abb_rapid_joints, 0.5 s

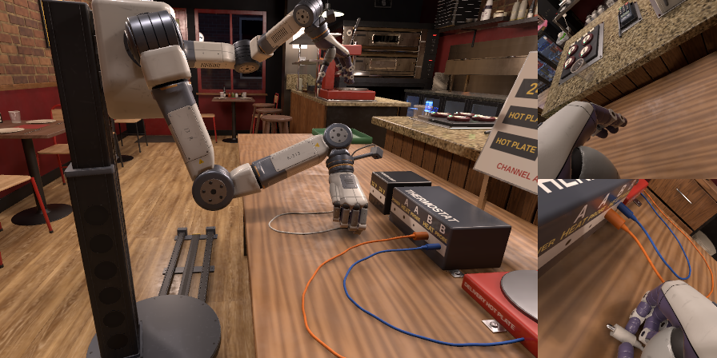R joints 14 8 10 97 -34 -110 78, 460 -434 -4, 0 0 -100, -22 -98 0, 2, tips 17 34 106, 18 59 107, 7 44 73, -10 40 66, -21 39 59. L joints 88 4 -66 78 47 -98 63, 622 -62 330, 0 0 -100, -100 0 0, 96, tips 15 12 123, 21 -106 124, 4 -106 125, -13 -107 122, -28 -104 102. Torso joints 728. Base. Camera 29 -988 347, 35 88 -32, 93 -36 2
T_ROB_R: MoveAbsJ [13.9,8.2,9.8,97.2,-33.9,-109.6,78.5], vmax, fine, tool0;
T_ROB_R: g_MoveTo 1.9;
T_ROB_R: Set_thumb [17.1,34.3,106.4];
T_ROB_R: Set_index [18.3,58.5,107.5];
T_ROB_R: Set_middle [6.6,43.8,73.4];
T_ROB_R: Set_ring [-9.6,40.2,66.1];
T_ROB_R: Set_little [-21.0,39.2,59.0];
T_ROB_L: MoveAbsJ [87.7,3.7,-66.1,78.4,47.0,-98.3,62.9], vmax, fine, tool0;
T_ROB_L: g_MoveTo 96.0;
T_ROB_L: Set_thumb [15.1,12.0,123.1];
T_ROB_L: Set_index [21.1,-105.7,124.2];
T_ROB_L: Set_middle [4.0,-106.2,125.3];
T_ROB_L: Set_ring [-12.5,-106.9,121.6];
T_ROB_L: Set_little [-28.1,-104.4,102.2];
Set_torso [728.3];
Set_base [0.0,0.0,0.0];

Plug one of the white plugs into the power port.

T_ROB_R: MoveAbsJ [15.2,8.2,9.6,97.7,-34.5,-111.5,77.7], vmax, fine, tool0;
T_ROB_R: g_MoveTo 0.0;
T_ROB_R: Set_thumb [20.1,53.3,94.4];
T_ROB_R: Set_index [22.6,39.4,95.3];
T_ROB_R: Set_middle [6.7,44.0,68.1];
T_ROB_R: Set_ring [-9.5,40.2,60.8];
T_ROB_R: Set_little [-20.2,40.2,55.2];
